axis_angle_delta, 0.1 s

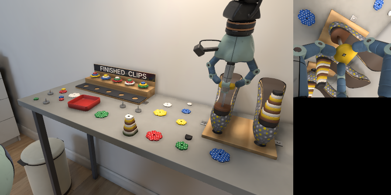R 440 -478 970, 22 1 -98, 98 -2 22, 37, tips 0 -21 130, 27 12 133, -26 13 132. Base. Camera -83 -496 1136, 81 42 -40, 47 -88 2

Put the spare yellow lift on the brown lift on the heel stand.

position: 0.0 0.0 -1.5; gripper: 2.2; thumb: 0.0 0.1 -0.1; index: -0.9 -0.2 -0.4; middle: 0.9 -0.1 -0.4
base: 0.0 0.0 0.0
